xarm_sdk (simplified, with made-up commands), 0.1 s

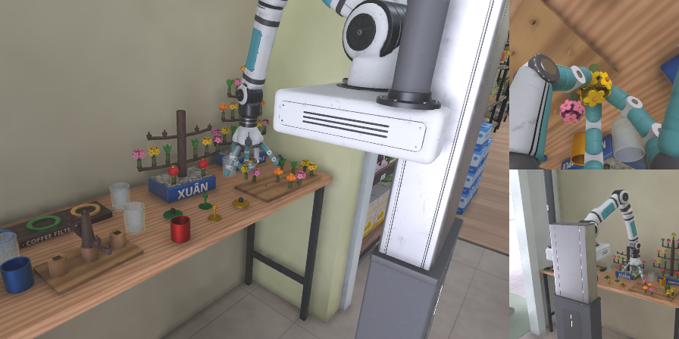R 502 -146 100, 0 0 -100, 97 -25 0, 23, tips 0 -17 144, 106 -35 135, 11 17 145, -13 17 145, -106 -35 135. Base. Camera -182 727 500, 56 -75 -34, -79 -61 5
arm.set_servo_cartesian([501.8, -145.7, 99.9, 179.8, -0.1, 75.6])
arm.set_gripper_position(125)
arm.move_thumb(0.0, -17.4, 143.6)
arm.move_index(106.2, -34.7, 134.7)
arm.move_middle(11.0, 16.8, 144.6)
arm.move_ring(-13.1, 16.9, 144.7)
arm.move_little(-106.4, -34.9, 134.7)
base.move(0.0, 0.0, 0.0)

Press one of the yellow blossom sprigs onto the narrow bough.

arm.set_servo_cartesian([520.1, -117.9, 146.8, 180.0, -0.1, 76.1])
arm.set_gripper_position(41)
arm.move_thumb(0.0, 7.4, 125.6)
arm.move_index(100.1, -32.6, 139.2)
arm.move_middle(-2.7, -4.6, 129.3)
arm.move_ring(2.8, -3.8, 128.9)
arm.move_little(-100.3, -32.8, 139.8)
base.move(-0.1, 0.2, 0.0)
